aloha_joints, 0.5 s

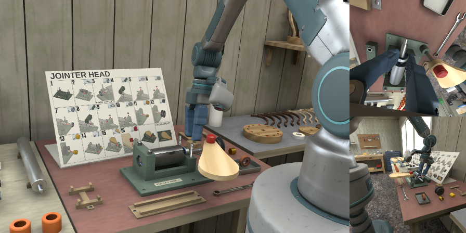R joints 13 48 95 9 49 -106, 566 -90 911, -16 15 -98, -99 4 17, 21. Torso joints 257. Base. Camera -233 518 1283, 80 -52 -30, -53 -85 8
[0.219, 0.829, 1.654, 0.155, 0.853, -1.850, 0.23, 0.257, 0.000, 0.000, 0.000]

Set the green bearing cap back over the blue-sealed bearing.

[0.043, 1.001, 1.238, 0.003, 1.152, -1.579, 0.45, 0.256, 0.000, 0.000, -0.001]
